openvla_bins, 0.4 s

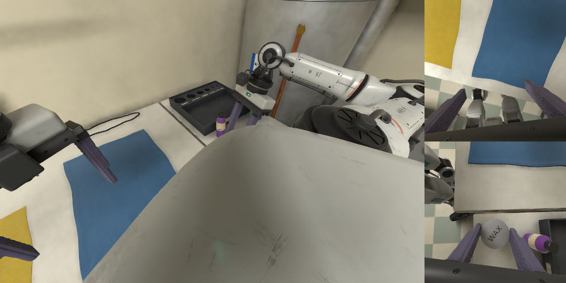R 79 -19 563, -29 78 56, -49 -62 61, 60. L -235 113 275, 0 70 71, 46 -63 62, 128. Base. Head -63 45. Camera 477, 0 -70 -71

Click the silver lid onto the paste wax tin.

128 138 138 128 128 128 100 128 128 128 128 128 128 255 128 128 128 128 128
